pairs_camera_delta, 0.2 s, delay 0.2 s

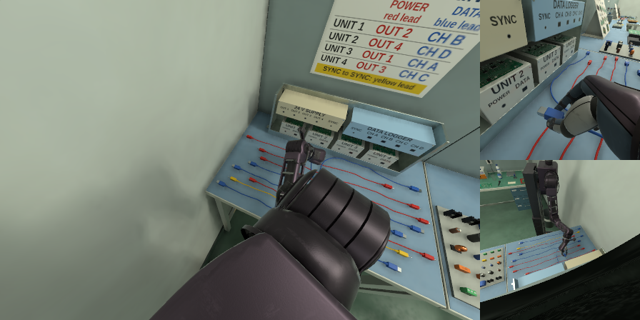R 324 -30 736, 16 -1 99, 96 23 -16, 5, tips 14 27 104, 13 51 106, 5 38 53, -9 36 47, -19 35 43. Base. Head -45 55. Camera 1525, 0 -57 -82

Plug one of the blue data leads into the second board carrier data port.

position x=+38 y=-4 z=+16 rotation rx=-0.4 ry=+5.6 rz=+8.4 grip=-5 thumb thumb_x=+1 thumb_y=+12 thumb_z=-4 index index_x=+2 index_y=-11 index_z=-3 middle middle_x=+0 middle_y=-1 middle_z=+1 ring ring_x=+0 ring_y=+0 ring_z=+0 little little_x=+0 little_y=+0 little_z=+0 | base forward=+0 left=+0 turn_left=+0.0 | head pan=+0.1 tilt=+0.0
